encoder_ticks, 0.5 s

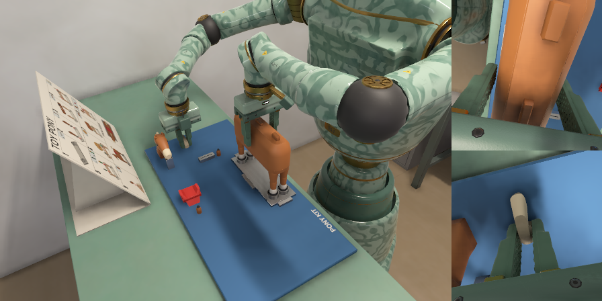R joints 76 45 -79 94 -139 103 107, 514 -245 30, -1 0 -100, -100 1 1, 13. L joints 104 13 -94 108 126 -104 38, 392 -6 156, 0 0 -100, 100 -1 0, 64. Torso joints 283. Base. Camera 740 539 657, -32 -70 -64, -87 48 -8
2917,2558,1144,3120,471,3219,3265,13,3232,2193,979,3282,3481,865,2475,64,283,0,0,2048

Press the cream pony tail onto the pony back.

3034,2565,1152,3221,494,3362,3286,0,3309,2225,1025,3239,3609,793,2430,64,283,0,0,2048
